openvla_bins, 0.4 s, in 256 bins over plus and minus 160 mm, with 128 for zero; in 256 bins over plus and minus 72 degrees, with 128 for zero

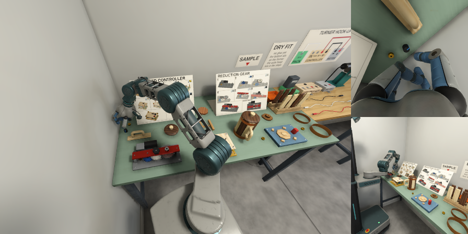R -329 36 826, -39 68 62, -90 -14 -42, 0, tips 0 29 121, 28 0 157, 0 30 158, -28 0 157. Base. Camera 699, 0 -70 -71

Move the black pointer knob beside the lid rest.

125 132 131 126 126 129 1 128 128 128 128 128 128 128 128 128 128 128 128 128 128 128
